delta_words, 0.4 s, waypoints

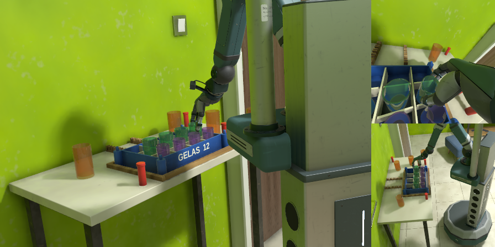R 9 325 1385, -33 94 -5, -15 0 99, 56, tips 15 11 124, 21 82 126, 4 82 125. Base. Camera 411, -2 22 98, 100 8 0

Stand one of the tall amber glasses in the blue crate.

R right 9 up 40 away 7 cw 2 close 1t500501500m500500500
